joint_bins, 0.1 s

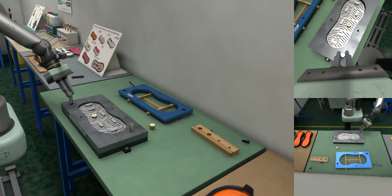R joints -101 52 -70 131 25 34 77, 370 155 99, 29 -49 -82, -86 -50 0, 15. Torso joints 520. Base. Camera 47 -823 538, 55 72 -42, 80 -59 4

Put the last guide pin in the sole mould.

129 129 129 126 128 129 129 0 128 128 128 128
